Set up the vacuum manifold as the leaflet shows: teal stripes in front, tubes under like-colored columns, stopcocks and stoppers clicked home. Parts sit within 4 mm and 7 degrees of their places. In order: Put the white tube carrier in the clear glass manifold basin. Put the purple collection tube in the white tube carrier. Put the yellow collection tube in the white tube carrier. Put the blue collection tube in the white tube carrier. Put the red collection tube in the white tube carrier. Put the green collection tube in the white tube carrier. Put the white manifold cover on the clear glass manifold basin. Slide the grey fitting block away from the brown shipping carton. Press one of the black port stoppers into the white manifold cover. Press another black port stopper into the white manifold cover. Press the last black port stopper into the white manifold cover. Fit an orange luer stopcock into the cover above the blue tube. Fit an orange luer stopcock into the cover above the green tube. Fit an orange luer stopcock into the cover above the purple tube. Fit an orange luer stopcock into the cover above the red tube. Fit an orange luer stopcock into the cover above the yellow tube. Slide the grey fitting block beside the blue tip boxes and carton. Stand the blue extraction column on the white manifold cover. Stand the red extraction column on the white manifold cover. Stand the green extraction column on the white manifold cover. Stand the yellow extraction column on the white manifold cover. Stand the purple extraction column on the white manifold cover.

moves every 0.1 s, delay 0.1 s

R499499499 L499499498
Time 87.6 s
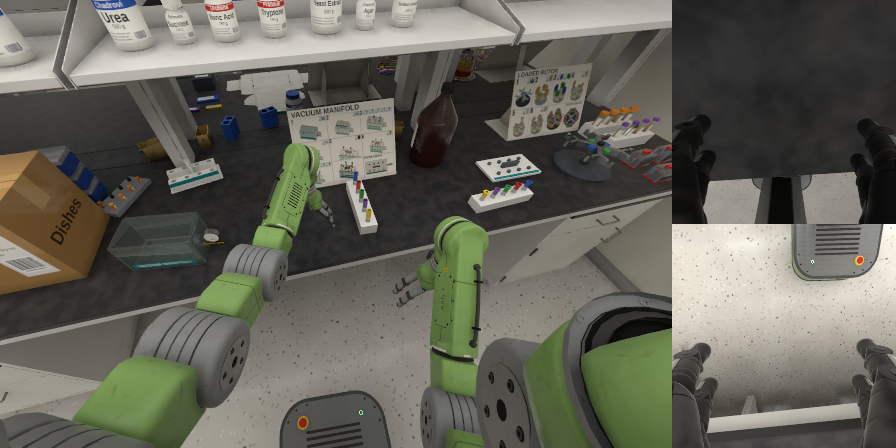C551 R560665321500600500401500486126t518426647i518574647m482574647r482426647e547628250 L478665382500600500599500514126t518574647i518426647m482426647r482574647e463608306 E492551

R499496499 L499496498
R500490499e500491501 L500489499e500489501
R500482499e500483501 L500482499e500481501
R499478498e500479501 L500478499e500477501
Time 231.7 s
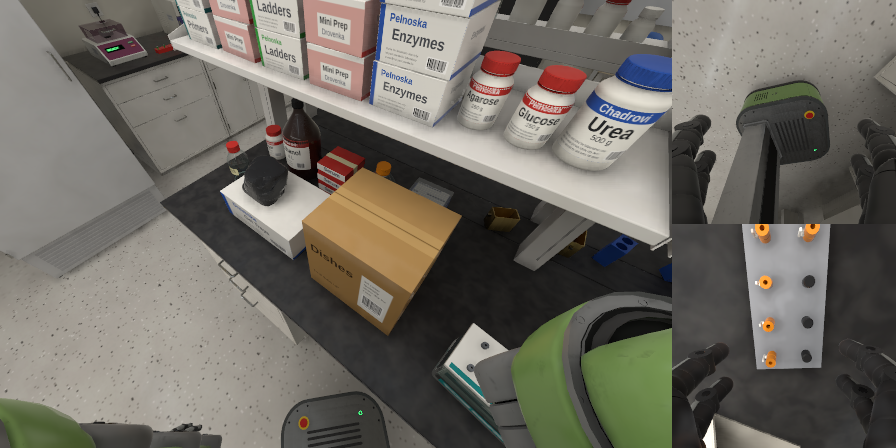C551 R676666269501600501515499599087t518449647i518552646m482553647r482448647e599615258 L389747233529596497512500599126t518574647i518426647m482426647r482574647e437647237 E492551

R474477490t500503500i500488500m500489500r500512500
R485487494499500502500t500505500i500488500m500489500r500512500
R494496498t500507500i500488500m500489500r500512500
Rt500508500i500488500m500488500r500512500
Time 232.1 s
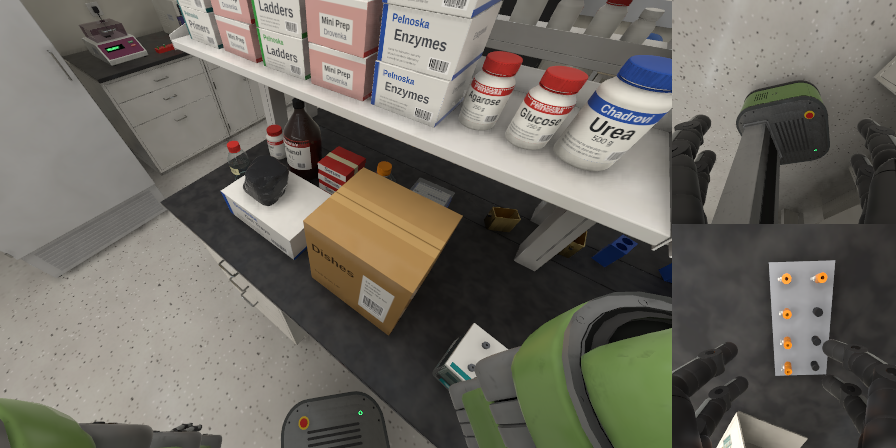C551 R669659267501600500515500599067t518454647i518538646m482540647r482462647e595615257 L389747233529596497512500599126t518574647i518426647m482426647r482574647e437648237 E492551

Rt500508500i500488500m500488500r500512500
Rt500510500i500488500m500487500r500512500
Rt500512500i500494500m500488500r500511500
Rt500512500i500495500m500494500r500505500 B499499499
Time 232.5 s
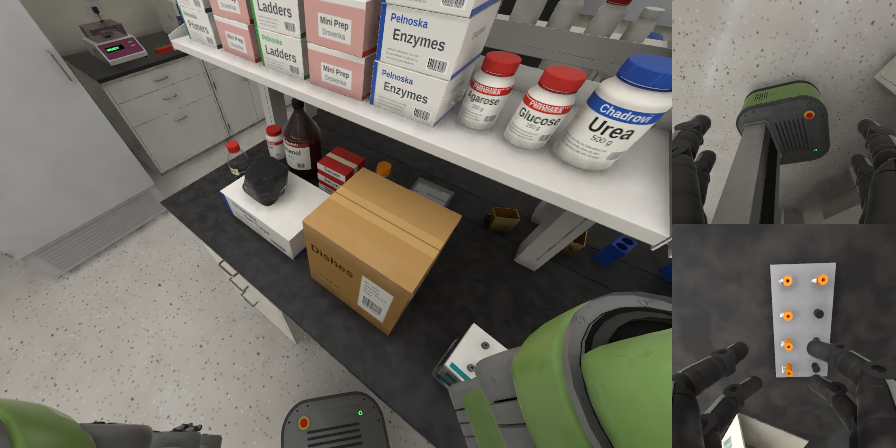C551 R669660267500600500515500599045t518464647i518525647m482527647r482474647e594615257 L389747233529596497512500599126t518574647i518426647m482426647r482574647e437648237 E492551

Rt500512500i500496500m500495500r500504500 B495496496
Rt500503499i500493499m500493498r500507498 B489490491
Rt500501500i500499500m500498500r500501500 B482483485
Rt500501500i500499500m500499500r500501500 B475476480
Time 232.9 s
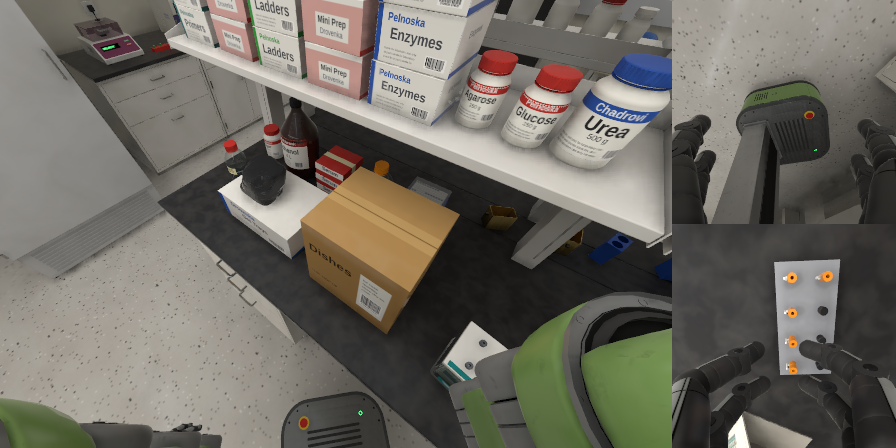C551 R669659266500600499515501599028t518475646i518520646m482519646r482482646e598615254 L390747232529596496512500599126t518574647i518426647m482426647r482574647e440647235 E492551

Rt500509498i500490497m500490497r500509497 B468471475
Rt500501500i500501500m500501500r500499500 B462466470
Rt500501501 B457463466
Rr500494502 B453459463
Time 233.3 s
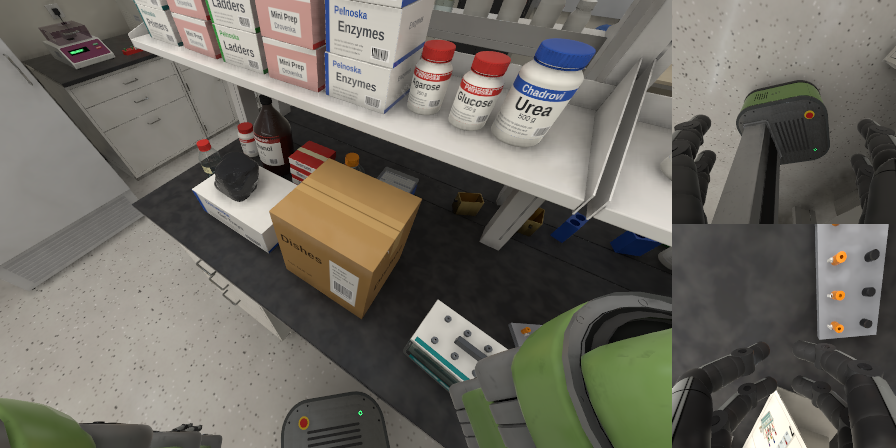C551 R669660266500600500515500599021t518479646i518517645m482516646r482484645e598615253 L389747232529596497512500599126t518574647i518426647m482426647r482574647e440647235 E492551

B450456461
B447454458
B446453457
B445453457
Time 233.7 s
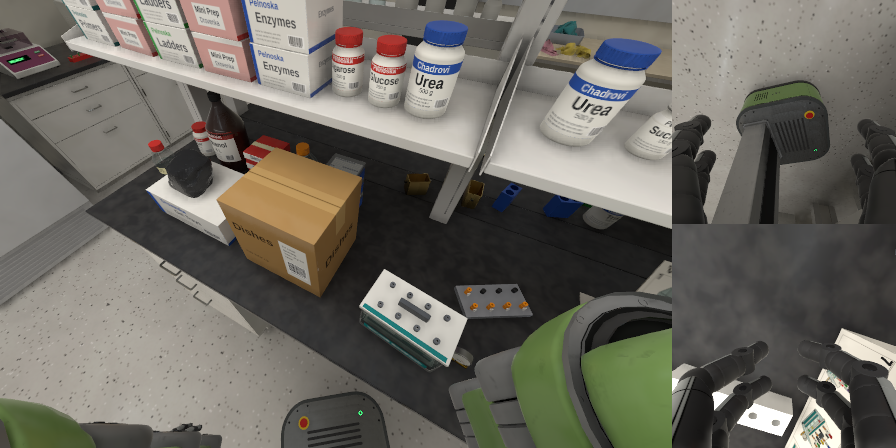C551 R669660267500600500515500599025t518479647i518521646m482520647r482480647e595615256 L389747233529596496512500599126t518574647i518426647m482426647r482574647e437647236 E492551

B446453457
B447454458
B449455460
B452458463
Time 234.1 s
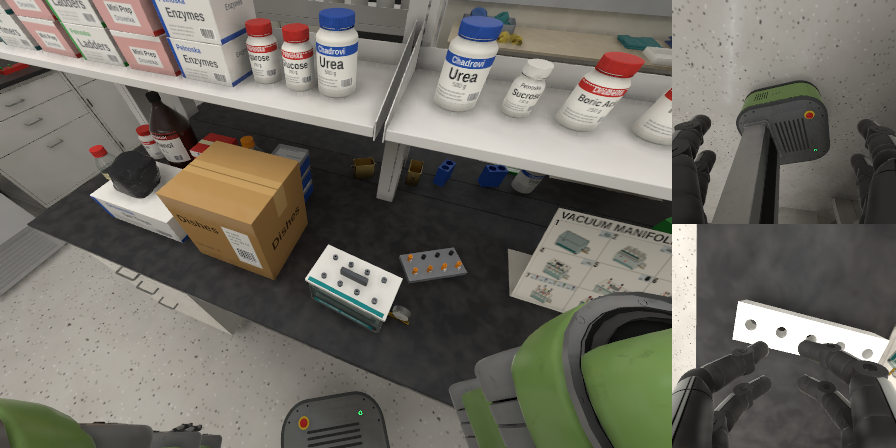C551 R668660267500600500515500599025t518479647i518521646m482520647r482480647e597615253 L389747233529596497512500599126t518574647i518426647m482426647r482574647e439647235 E492551

B457462466
B462467470
B468471474
B474477479
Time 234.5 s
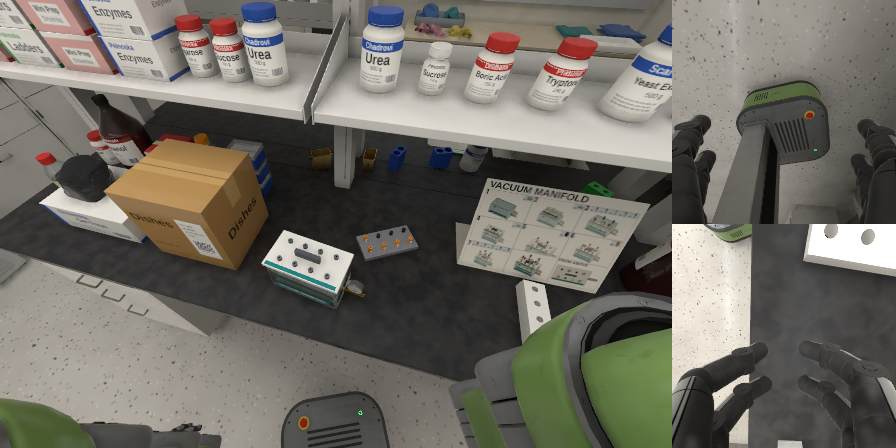C551 R668660267500600500515500599025t518479647i518521646m482520647r482480647e595615256 L388747233529596497512500599126t518574647i518426647m482426647r482574647e437648237 E492551

B481482484
B487489490
B494495495
hold
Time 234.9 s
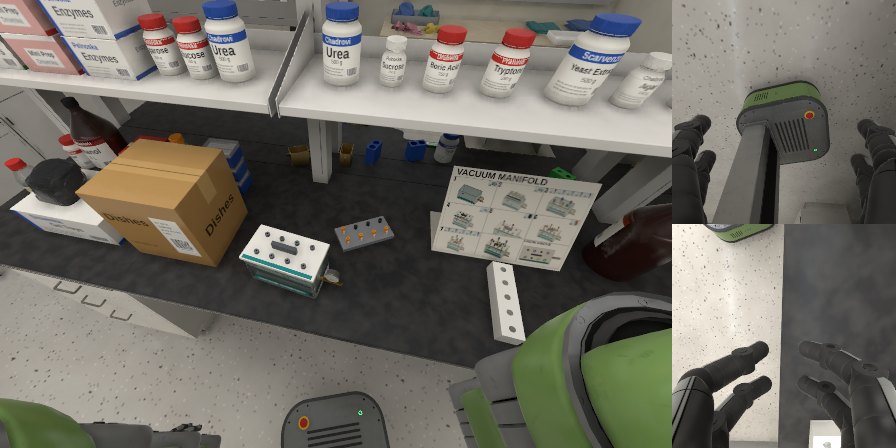C551 R668660267500600500515500599025t518479647i518521646m482520647r482480647e593615258 L388747234529596497512500599126t518574647i518426647m482426647r482574647e435648237 E492551

hold
hold
hold
hold
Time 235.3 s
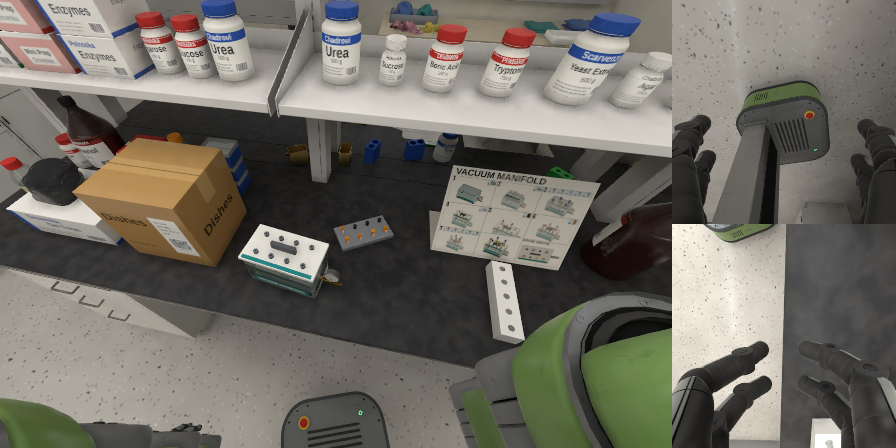C551 R669659267500600500515500599025t518479647i518521646m482520647r482480647e595615256 L390747233529596497512500599126t518574647i518426647m482426647r482574647e438647236 E492551

hold
hold
hold
hold
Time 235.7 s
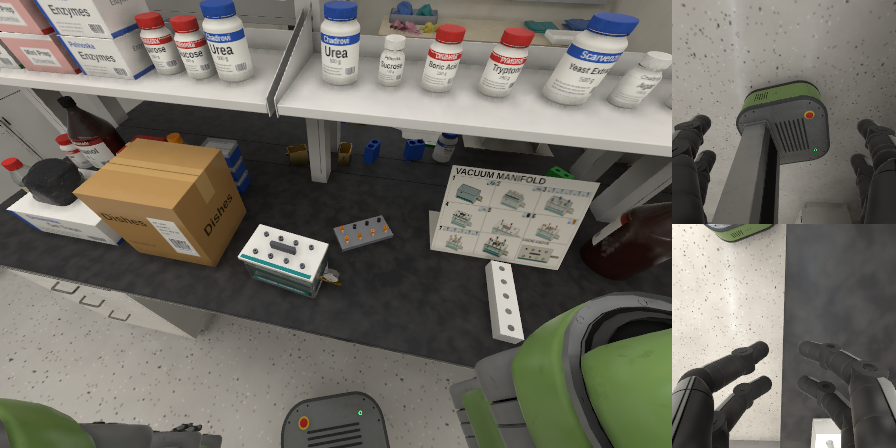C551 R669660267500600500515500599025t518479647i518521646m482520647r482480647e594615257 L389747233529596497512500599126t518574647i518426647m482426647r482574647e436648237 E492551

R489494512
R478490524500498500500
R467489535500492499500
R460491543500487498500
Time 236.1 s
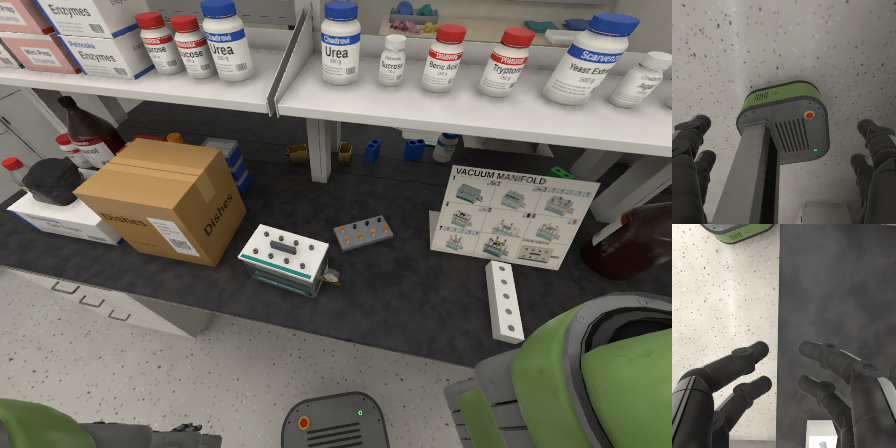C551 R663657273500600500513500599025t518479647i518521646m482520647r482480647e588615260 L389747233529596497512500599126t518574647i518426647m482426647r482574647e437648237 E492551

R456494548500484497500
R455497549500482497500
R455500549500482498500
R455501549501482498500
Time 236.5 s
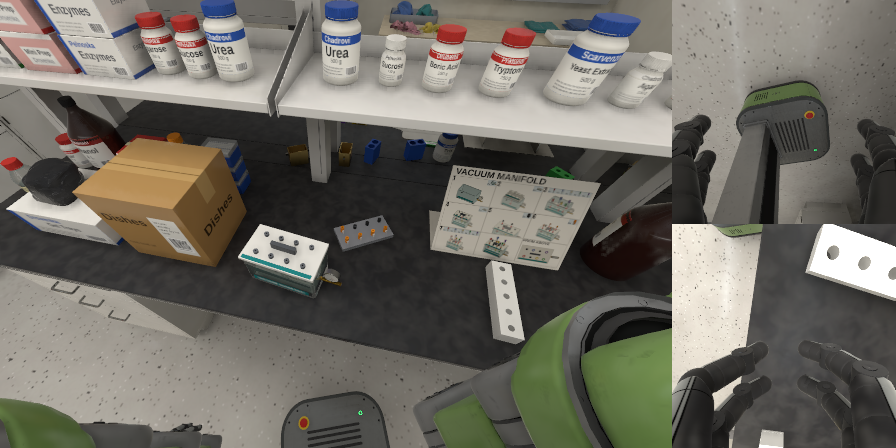C551 R646655293506600500489501599025t518479647i518521646m482520647r482480647e575619264 L389747233529596497512500599126t518574647i518426647m482426647r482574647e437647236 E492551

R456502549501483498500
R456503549501483498500
R456504549501483498500
R455504548502482499500
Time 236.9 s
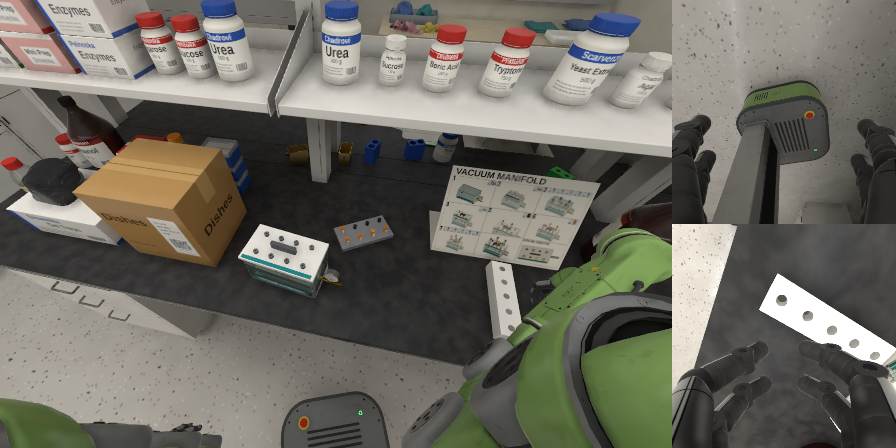C551 R628656313509600502466501594025t518479647i518521646m482520647r482480647e566622267 L389747233529596497512500599126t518574647i518426647m482426647r482574647e437648236 E492551

R455505549502482499500e486504509
R456505549503483498500e488503511
R457505548503483498500
R457505548503483498500
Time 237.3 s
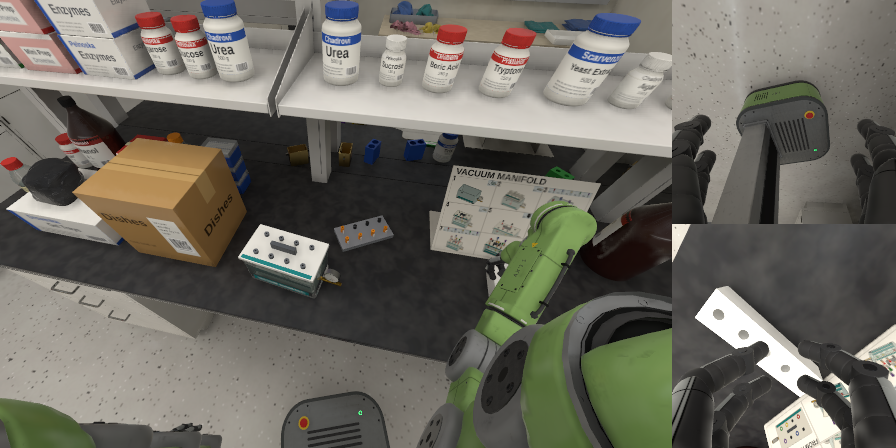C551 R610658334511599507444501583025t518479647i518521646m482520647r482480647e561623271 L389747233529596497512500599126t518574647i518426647m482426647r482574647e437648236 E492551

R456506548503483499500
R456507548503483499500
R456507549503483499500
R457508548503483498500
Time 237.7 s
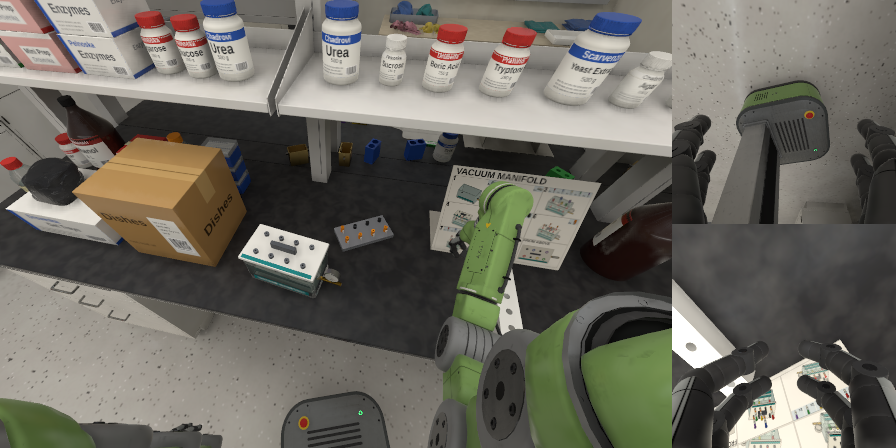C551 R591661354512599512425501567025t518479647i518521646m482520647r482480647e558625280 L389747233529596497512500599126t518574647i518426647m482426647r482574647e437648236 E492551

R457508548504484499500
R456508548504484499500
R457508548504483499500
R457510547504483499500
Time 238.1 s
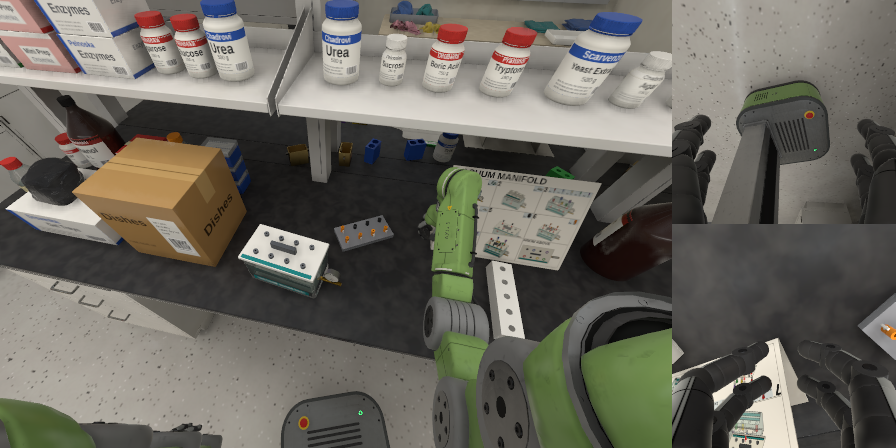C551 R573665374511598517412501548025t518479647i518521646m482520647r482480647e553624292 L389747233529596497512500599126t518574647i518426647m482426647r482574647e437648236 E492551

R457512547504484500500
R458513547504485500500
R459514547504487500500
R460515544503490500500
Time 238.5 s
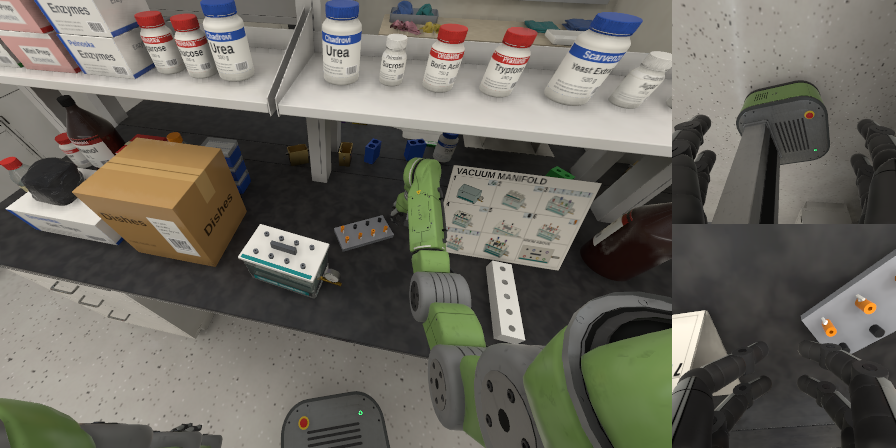C551 R556670394507597522404501527025t518479647i518521646m482520647r482480647e548619306 L390747233529596497512500599126t518574647i518426647m482426647r482574647e438647236 E492551

R466516537503494501500
R475516528
R487510515
R495503505
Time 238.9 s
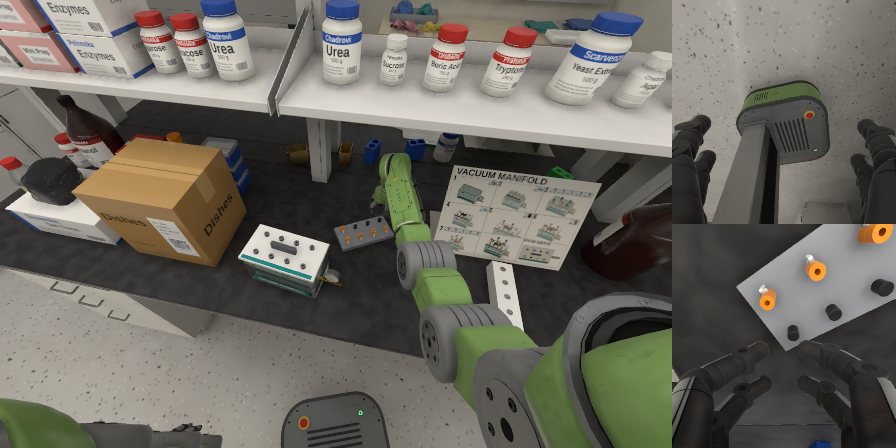C551 R543677408506597524402501520025t518479647i518521646m482520647r482480647e544611316 L390747232529596497512500599126t518574647i518426647m482426647r482574647e438647236 E492551

R501499500
hold
hold
hold
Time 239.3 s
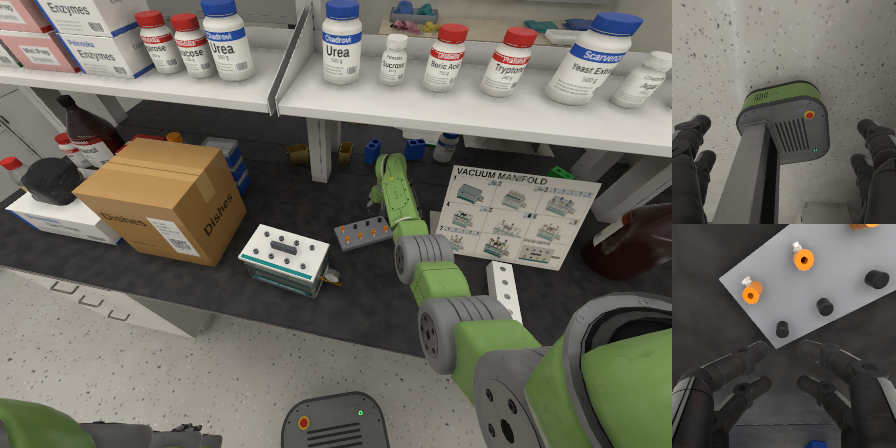C551 R542678409505597526402500520025t518479647i518521646m482520647r482480647e544612316 L390747233529596497512500599126t518574647i518426647m482426647r482574647e438648236 E492551

hold
R502500499
hold
hold
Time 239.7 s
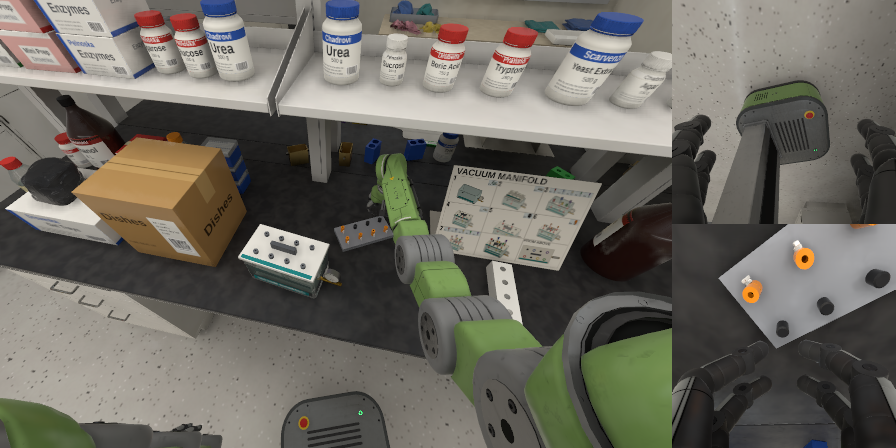C551 R543678409505597526402500520025t518479647i518521646m482520647r482480647e544612316 L390747232529596497512500599126t518574647i518426647m482426647r482574647e438647236 E492551

hold
R501506498
R500514498
R500516498
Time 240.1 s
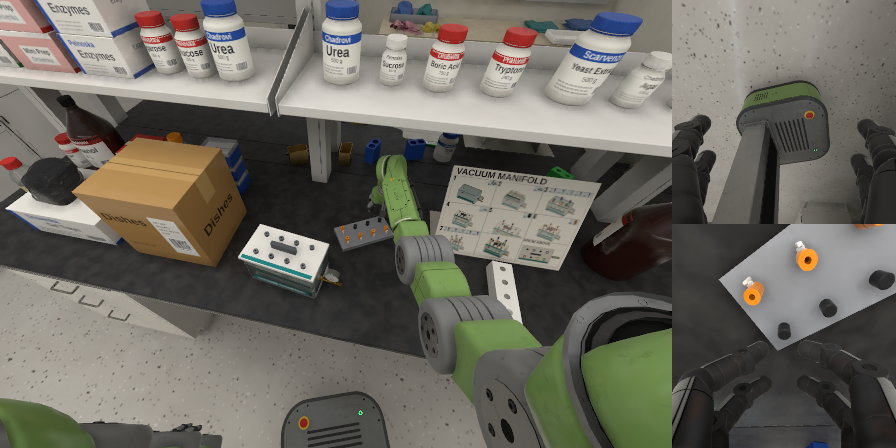C551 R543681409505597526402500520025t518479647i518521646m482520647r482480647e544612316 L390747232529596497512500599126t518574647i518426647m482426647r482574647e438647236 E492551

R500513499500500500500t500504500i500498501m500497500r500503500
R500509499t500506500i500496501m500495500r500505500
R501506499t500506500i500495500m500495500r500505500
R501503498t500506500i500494500m500495500r500505500
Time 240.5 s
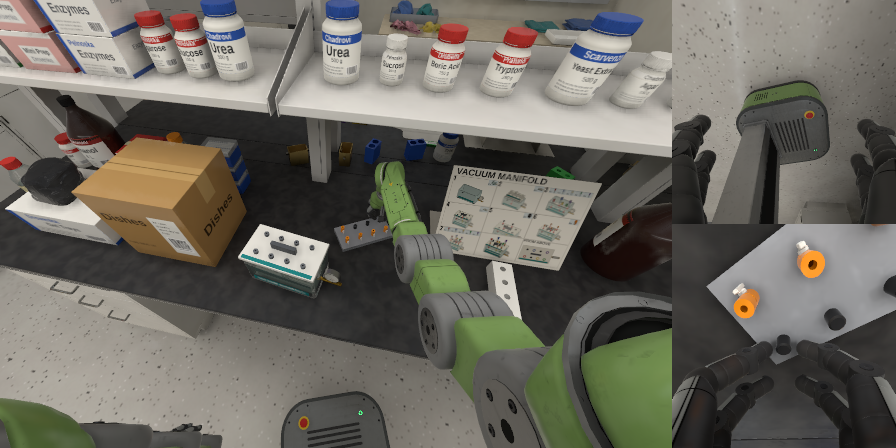C551 R543685409505597525402500520017t518485647i518518647m482516647r482484647e544612317 L390747232529596497512500599126t518574647i518426647m482426647r482574647e438647236 E492551

Rt500506500i500494500m500495500r500505500
Rt500506500i500494500m500495500r500505500
Rt500501499i500499499m500495500r500505500
Rm500495500r500506500
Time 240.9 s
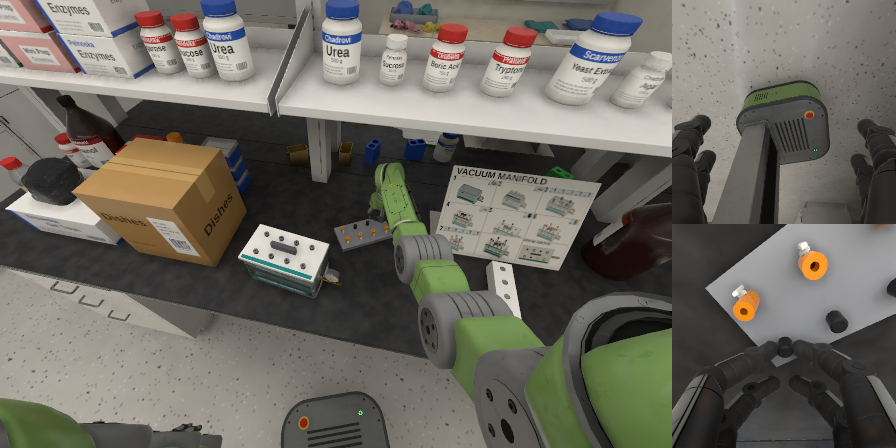C551 R543685409505597526402500520011t518488648i518515648m482511647r482489647e544612317 L390747232529596497512500599126t518574647i518426647m482426647r482574647e438647236 E492551

Rm500495500r500506500
Rt500502499i500497499m500499499r500501499
Rt500506498i500491497m500494497r500506497
Rt500510496i500485495m500488494r500511494
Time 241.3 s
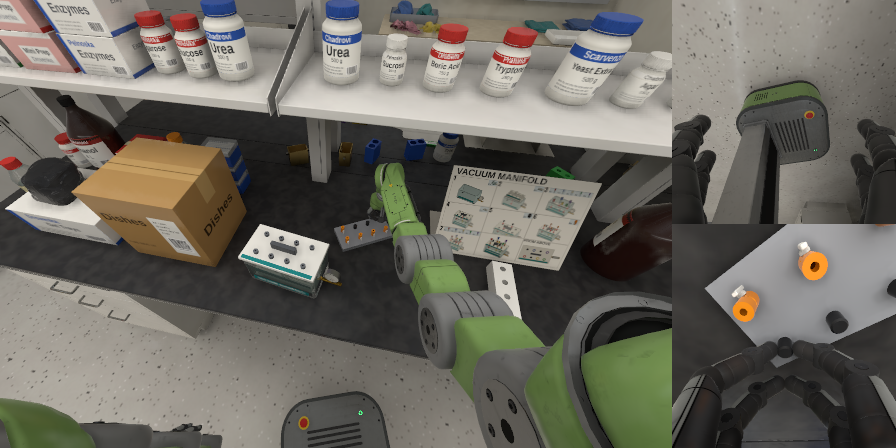C551 R543686409505597525402500520010t518488647i518515647m482507646r482493646e544612317 L390747232529596497512500599126t518574647i518426647m482426647r482574647e438647236 E492551

Rt500513494i500482492m500485492r500515492
R501496499t500512495i500483493m500486493
R501493499
R501488499
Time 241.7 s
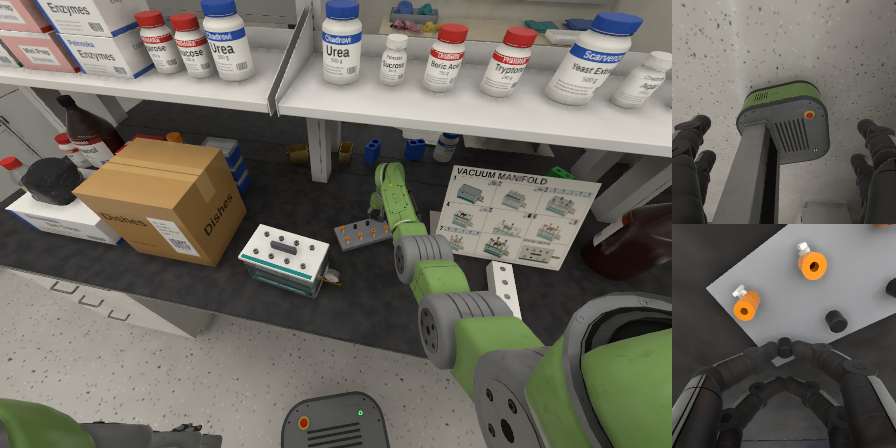C551 R543684409505597525402500520008t518489646i518514646m482505645r482495645e544612316 L390747232529596497512500599126t518574647i518426647m482426647r482574647e438647236 E492551

R500486499
R500489499
hold
hold
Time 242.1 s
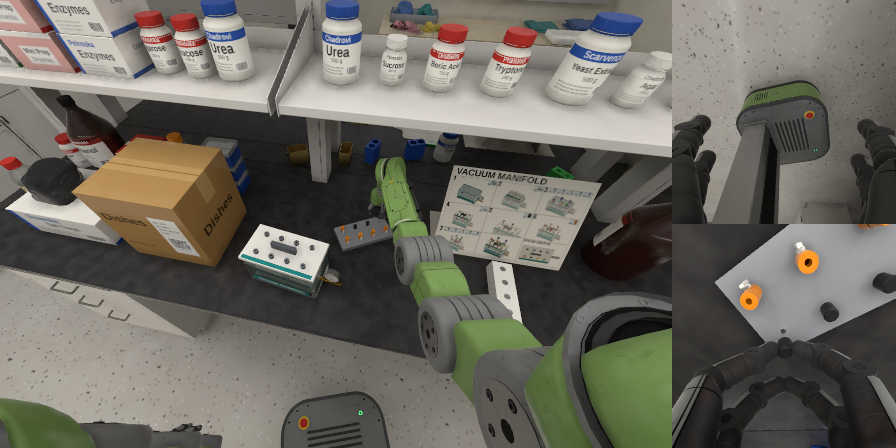C551 R543681409505597526402500520008t518489646i518514646m482505645r482495645e544612316 L390747232529596497512500599126t518574647i518426647m482426647r482574647e438647236 E492551

R501499499
R499497498
R490489494
R479479489
R465471484
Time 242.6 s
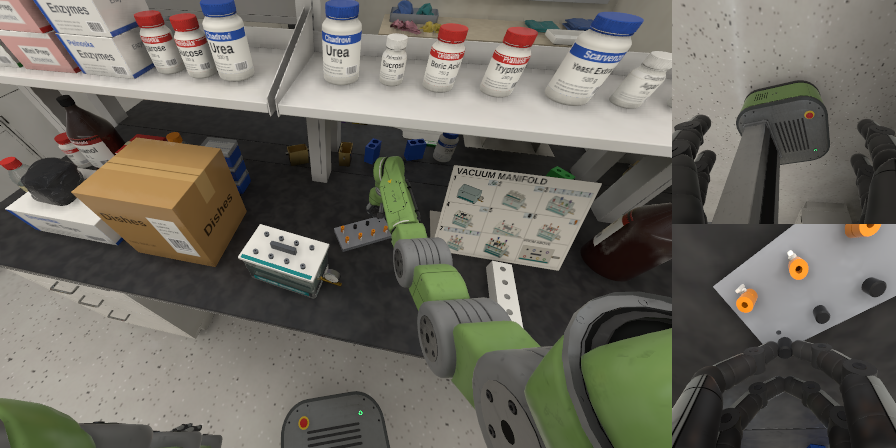C551 R538677407505597526402500520008t518489646i518514646m482505645r482495645e542614313 L389747232529596497512500599126t518574647i518426647m482426647r482574647e437647236 E492551

R455470480
R448471477
R445473477499499500500e476495490
R444475477e475492491 Le497497500
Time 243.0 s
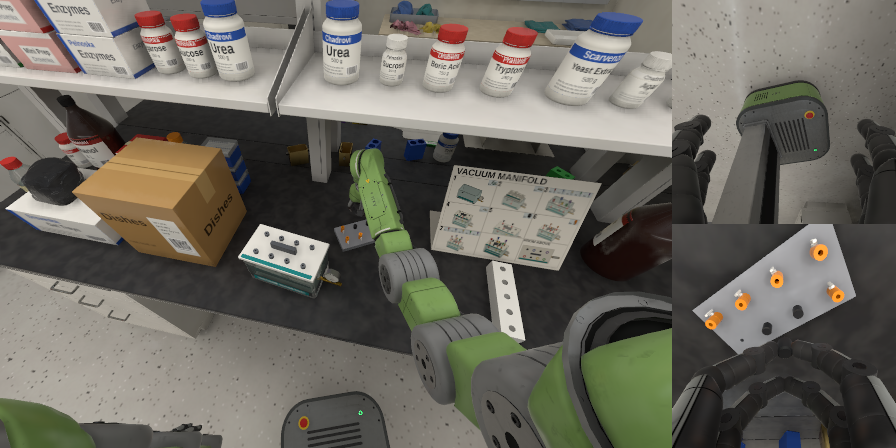C551 R518665399505596526402500520008t518489646i518514646m482505645r482495645e533615308 L390747233529596497512500599126t518574647i518426647m482426647r482574647e438647236 E492551

R444476477e475492493
R444479475499499500500e475493492 Le501502500
R444478476e474491494
R444480476e473490495
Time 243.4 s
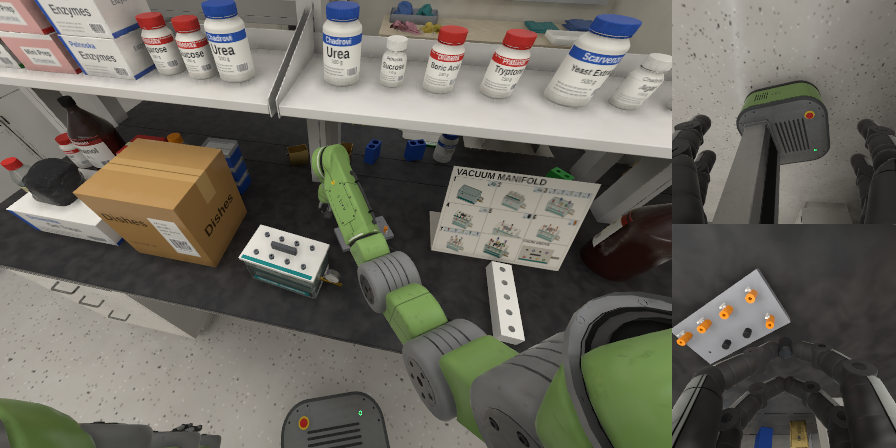C551 R495656389505597525402500519008t518489646i518514646m482505645r482495645e523612304 L390747233529596497512500599126t518574647i518426647m482426647r482574647e437647236 E492551

R443481476500499501500e472488496
R443484476e472486496
R443486475499499501500
R443489476
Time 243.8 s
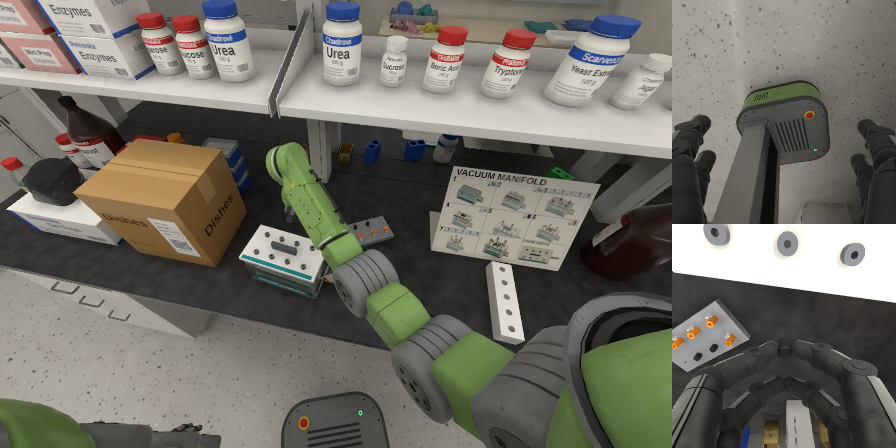C551 R470650379505597525402500518008t518489646i518514646m482505645r482495645e511607302 L390748233529596497512500599126t518574647i518426647m482426647r482574647e437647236 E492551

R445492476
R454500479500499501500
R465505484
R481505491
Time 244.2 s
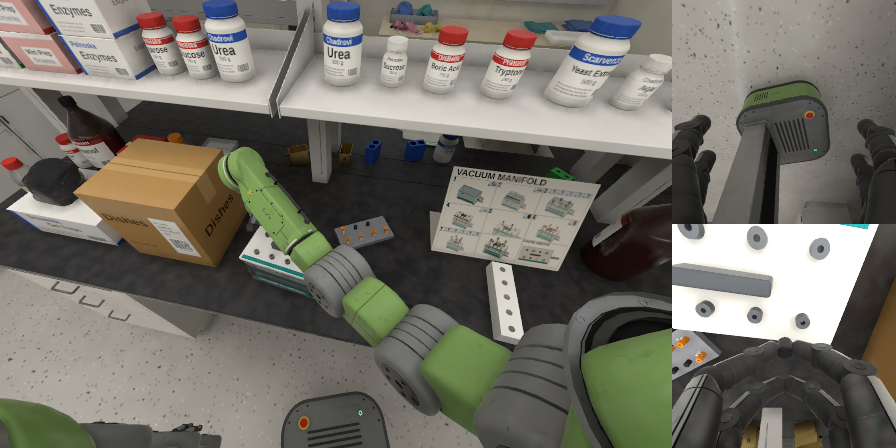C551 R449650371504597525401500517008t518489646i518514646m482505645r482495645e500603300 L390748233529596497512500599126t518574647i518426647m482426647r482574647e438647236 E492551

hold
hold
hold
hold
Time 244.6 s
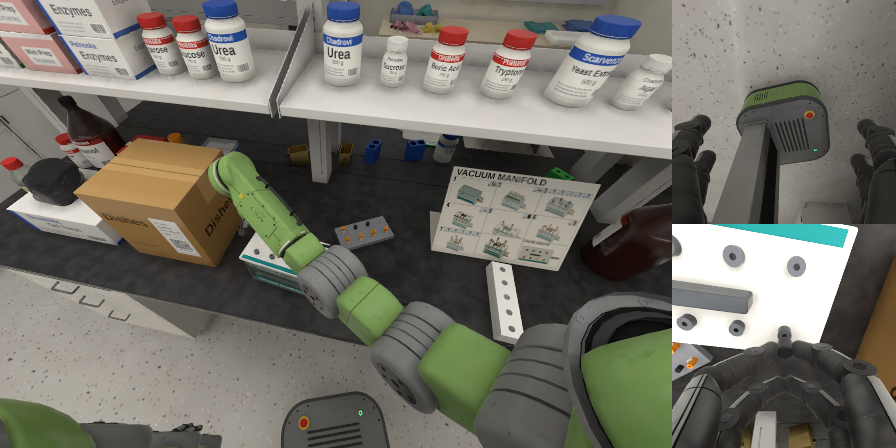C551 R449650371504597525401499517008t518489646i518514646m482505645r482495645e499603300 L390748233529596497512500599126t518574647i518426647m482426647r482574647e438647236 E492551

R501501500
R501502500500499500500
R501501500
hold
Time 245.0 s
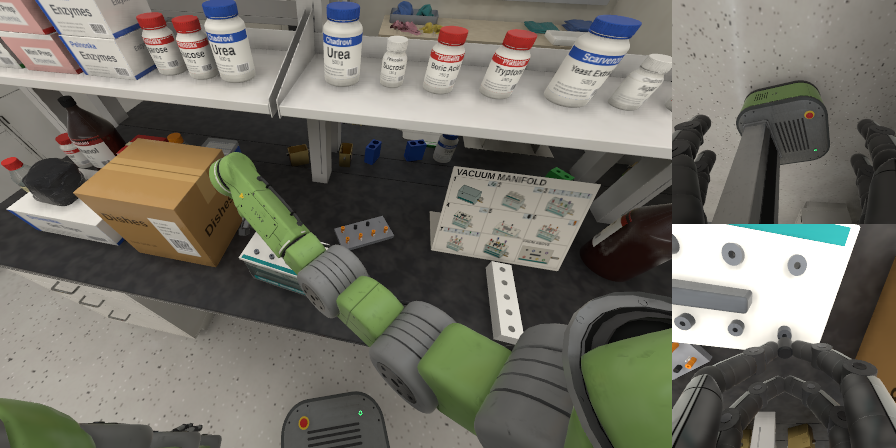C551 R449651371504597525401499516008t518489646i518514646m482505645r482495645e499603300 L390748233529596497512500599126t518574647i518426647m482426647r482574647e438647236 E492551

hold
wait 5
R502500499501500499500
R502501499
R502502498
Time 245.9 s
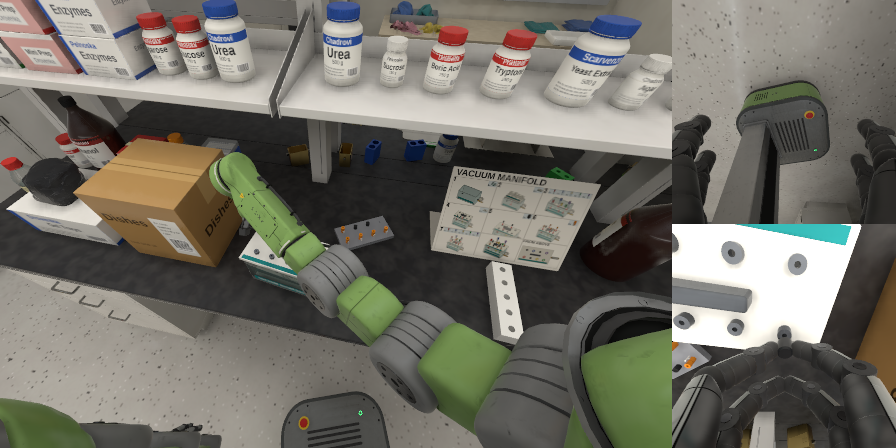C551 R449651371504597526401500516008t518489646i518514646m482505645r482495645e499603300 L390748233529596497512500599126t518574647i518426647m482426647r482574647e438647236 E492551

R501503499
R501504499
R501504499
hold
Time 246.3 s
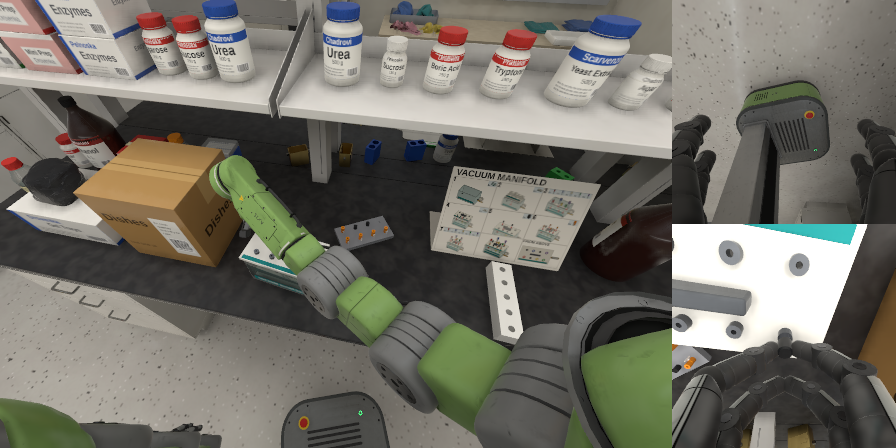C551 R449653371505597526401500516008t518489646i518514646m482505645r482495645e499603300 L390748233529596497512500599126t518574647i518426647m482426647r482574647e438647236 E492551

R502500499
hold
hold
R501500499t500514494i500479491m500483491r500517491
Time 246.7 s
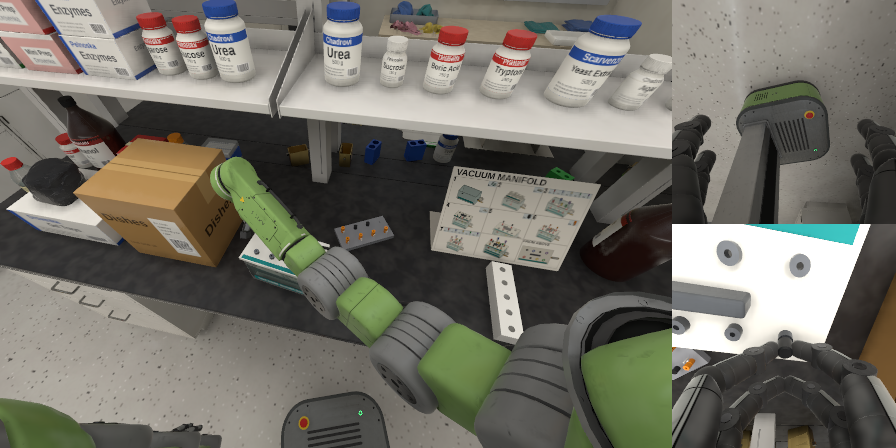C551 R449653371504597526401500516008t518489646i518514646m482505645r482495645e499604300 L390748233529596497512500599126t518574647i518426647m482426647r482574647e438647236 E492551

R501502499t500522488i500469483m500473483r500527483
R502505499t500524486i500466480m500470480r500530480
R502509499
R502512500
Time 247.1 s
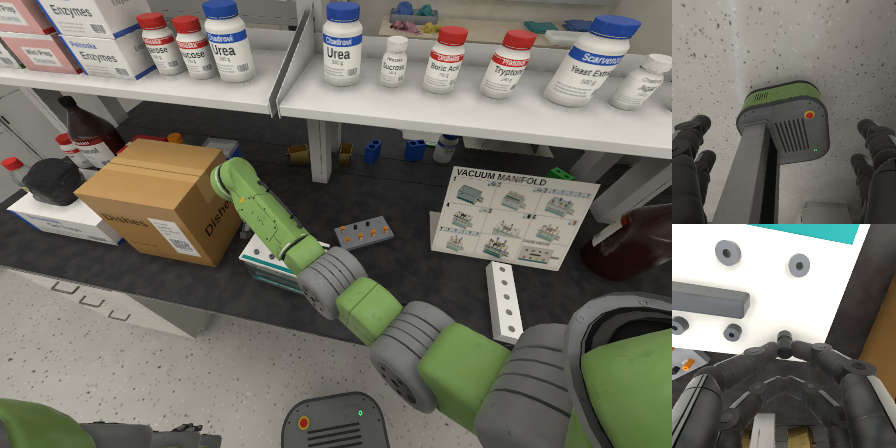C551 R448654372504596526401500516007t518490646i518513646m482505645r482495645e499604300 L390748233529596497512500599126t518574647i518426647m482426647r482574647e437647237 E492551

R502514500
R502516500
R502516500
hold
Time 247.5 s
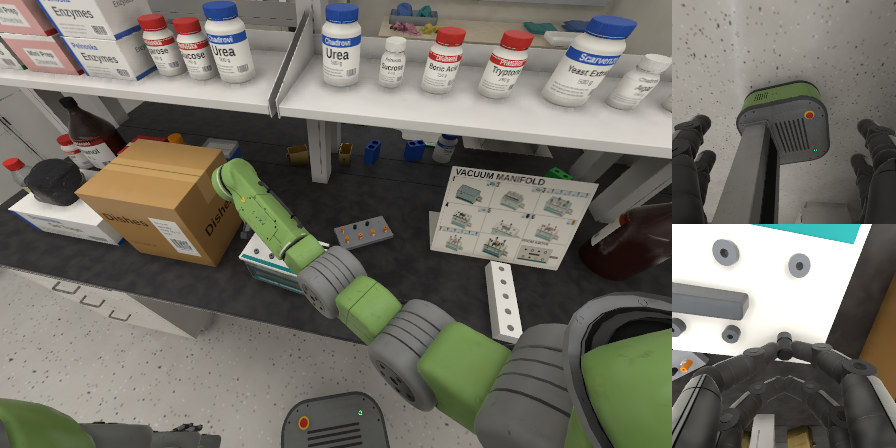C551 R448655373503596526401499516007t518490645i518512645m482505645r482495645e498604302 L390748234529596497512499599126t518574647i518426647m482426647r482574647e437648238 E492551

R503515500
hold
hold
R502510499
R502504499
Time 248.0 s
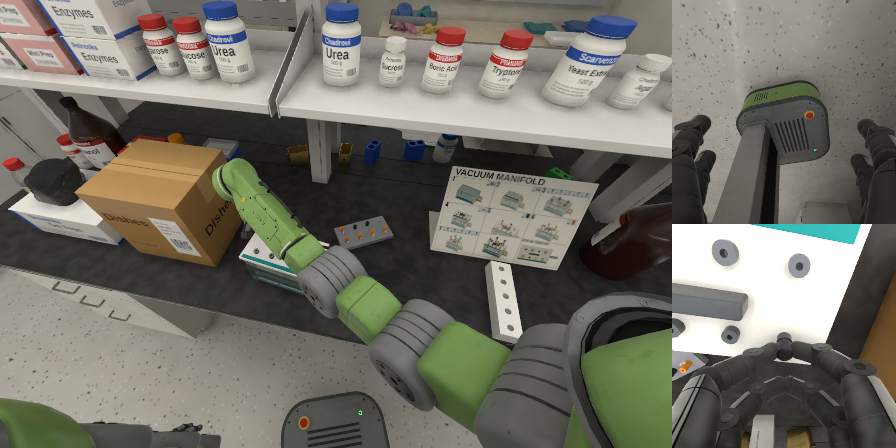C551 R448654372504597526401500516007t518490645i518513645m482505645r482495645e499604302 L390748233529596497512500599126t518574647i518426647m482426647r482574647e437647237 E492551

R502500499
R502496498
R502495498
hold
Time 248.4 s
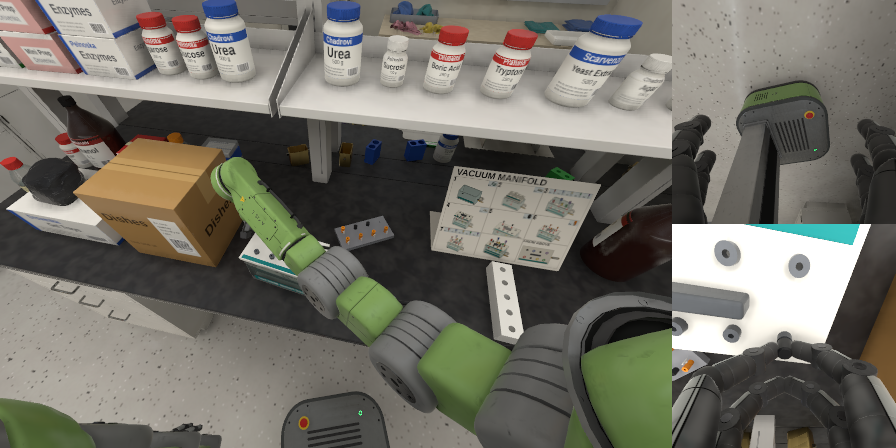C551 R449654371504597525401500516007t518489645i518513646m482505645r482495645e500604300 L390748232529596496512500599126t518574647i518426647m482426647r482574647e438647236 E492551

hold
hold
R501500499
R501502499t500518491i500474486m500477486r500523486
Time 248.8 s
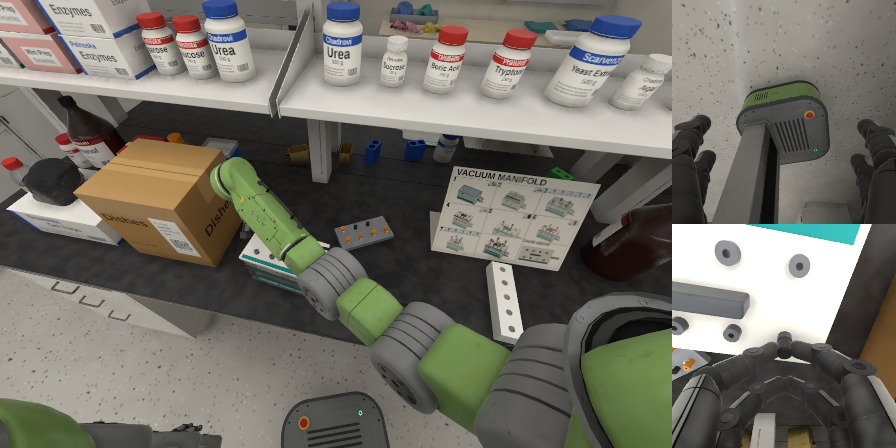C551 R449654371504597526401500516007t518489645i518513646m482505645r482495645e499604300 L390748233529596497512500599126t518574647i518426647m482426647r482574647e438647236 E492551

Rt500506497i500490496m500492496r500508496
Rt500499500i500501500m500501500r500499500
Rt500499500i500501500m500501500r500499500
Rt500499500i500501500m500501500r500499500
Rt500498500i500502500m500502500r500498500
Rt500494500i500505500m500507500r500493500
Rt500493500i500507500m500510500r500490500
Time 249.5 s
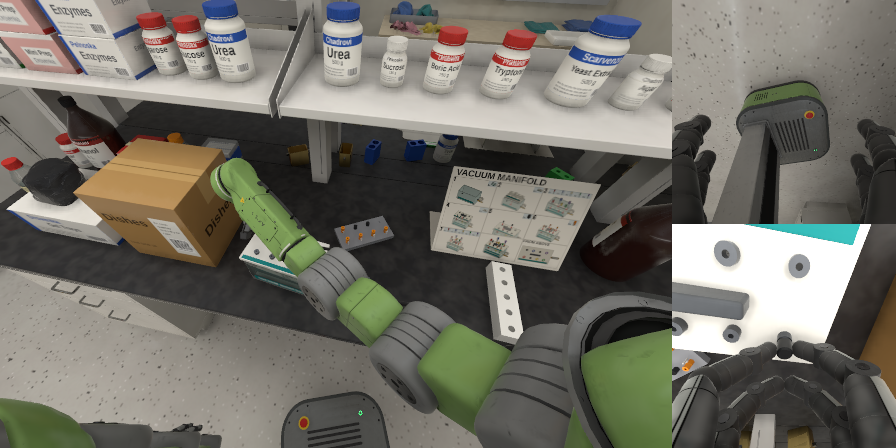C551 R449654371504597526401500516014t518486646i518516646m482508645r482492646e499604300 L390748233529596497512500599126t518574647i518426647m482426647r482574647e438647236 E492551

Rt500496501i500504501m500509501r500491501
Ri500501501m500506501r500494501
Ri500499500m500504501
R502497499
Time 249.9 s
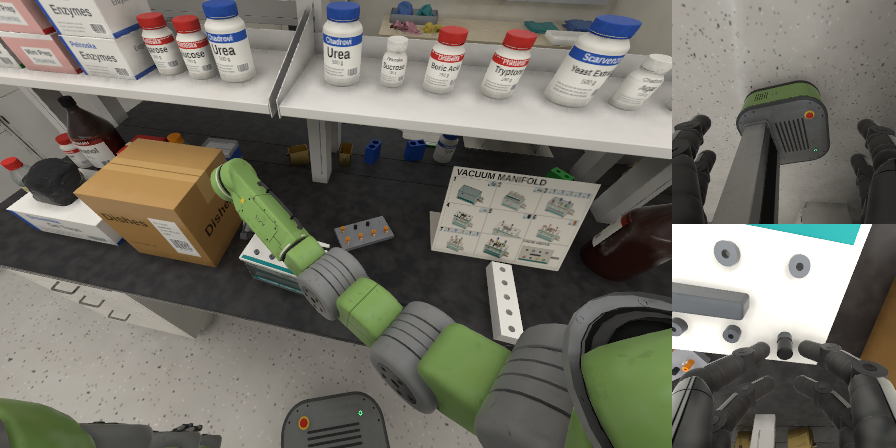C551 R449654371504597526401500516024t518481647i518520647m482518646r482482646e499604300 L390748233529596497512500599126t518574647i518426647m482426647r482574647e438647236 E492551

R502494499i500499500r500499500
R501489499r500499500
R501485499
R501482499
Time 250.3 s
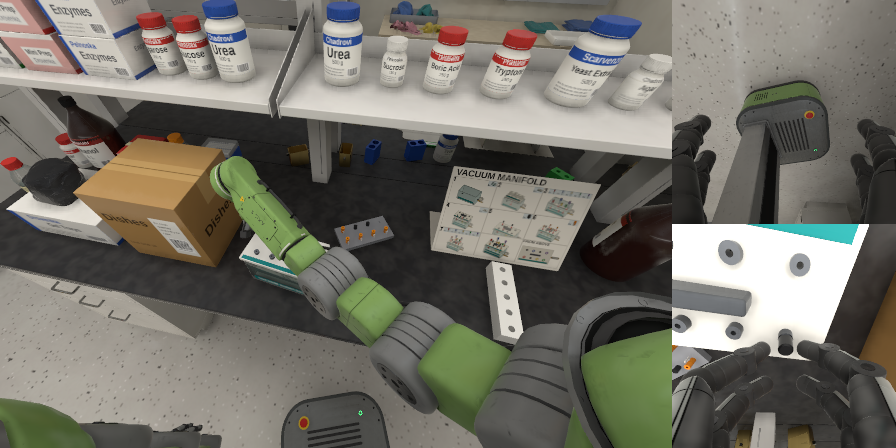C551 R449651371504597526401500516023t518481647i518520647m482519646r482481646e499603300 L390748233529596497512500599126t518574647i518426647m482426647r482574647e438647236 E492551

R502484499
R501489499
hold
hold
